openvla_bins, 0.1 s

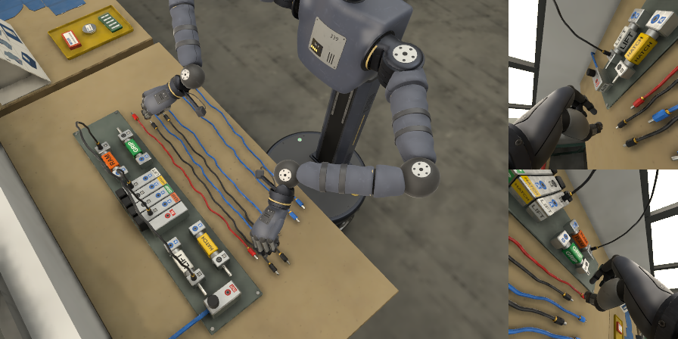R -331 -180 1345, -37 20 91, -81 42 -42, 7, tips 15 31 124, 16 63 125, 6 43 74, -10 40 66, -21 39 59. L 41 218 1104, 22 82 53, 74 -49 46, 8, tips 15 -30 125, 16 -63 126, 7 -43 74, -10 -40 66, -22 -39 60. Base. Camera 1155, 2 -53 -85

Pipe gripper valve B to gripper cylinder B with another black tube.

124 127 134 139 123 125 21 128 128 128 128 128 128 128 128 128 128 128 128 128 128 128 129 132 131 123 140 128 21 128 128 128 128 128 128 128 128 128 128 128 128 128 128 128 128 128 128
